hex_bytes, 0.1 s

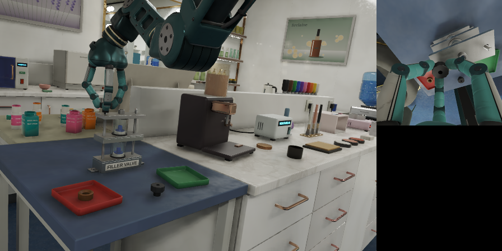R -201 104 763, 0 100 0, 99 0 -16, 24, tips 0 -18 151, 19 11 151, -19 11 151. Camera 1160, 2 18 98, 99 -11 0

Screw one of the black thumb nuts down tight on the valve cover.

80C7FF801800800800D378007CC81484082081A7C082081A
